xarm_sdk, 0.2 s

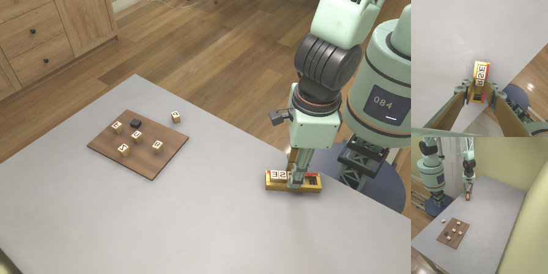R 605 -96 49, 0 0 -100, -83 -55 0, 34. Base. Camera 1120 47 730, -52 -43 -74, -62 78 -2
arm.set_servo_cartesian([604.8, -95.5, 49.4, 180.0, 0.4, -56.4])
arm.set_gripper_position(164)
base.move(0.0, 0.0, 0.0)

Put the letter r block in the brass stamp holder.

arm.set_servo_cartesian([604.8, -95.7, 49.0, 180.0, 0.2, -56.5])
arm.set_gripper_position(193)
base.move(0.1, 0.1, 0.0)
